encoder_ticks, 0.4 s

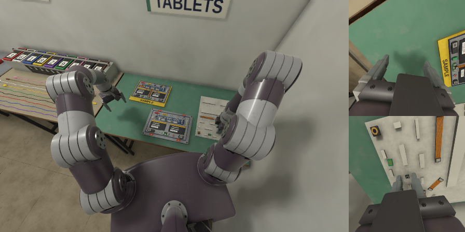R joints 37 12 37 120 1 11 -102, 271 -347 33, 0 0 -100, 90 -43 0, 27. L joints 6 40 19 71 0 50 23, 546 242 87, 1 0 -100, 50 -87 1, 94. Torso joints 678. Base. Camera 9 -14 719, 51 -11 -85, -21 -98 0
2470,2184,2465,3415,2055,2175,887,27,2121,2498,2265,2854,2052,2616,2311,94,678,0,0,2048

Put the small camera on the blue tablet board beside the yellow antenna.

2469,2202,2473,3404,2046,2164,896,7,2121,2498,2265,2854,2052,2616,2311,94,678,0,0,2048
